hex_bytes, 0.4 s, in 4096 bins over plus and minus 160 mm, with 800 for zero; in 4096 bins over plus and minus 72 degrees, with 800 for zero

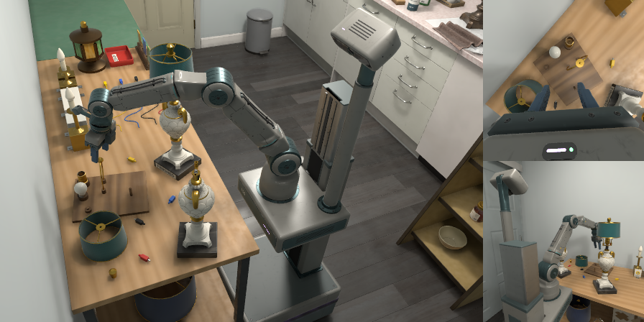R -428 958 1073, -20 98 8, 30 -2 95, 55. Base. Camera 1204, 4 67 74, 100 -5 0

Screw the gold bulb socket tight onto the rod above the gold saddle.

B7F8F3BE97E77BB8957FB800800800
